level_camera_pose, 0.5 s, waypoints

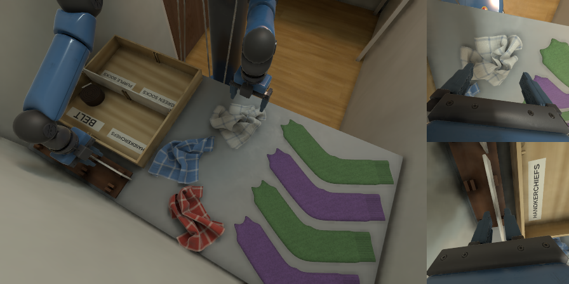R -407 628 207, 0 100 0, 48 0 88, 26. L 88 597 386, 0 100 0, 87 0 -49, 94. Base. Camera 731, -4 93 37, 100 4 0
R398657302500600500548500588026 L522649347500600500587500451094 B500500500

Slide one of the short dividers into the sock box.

R398665302 L522658347
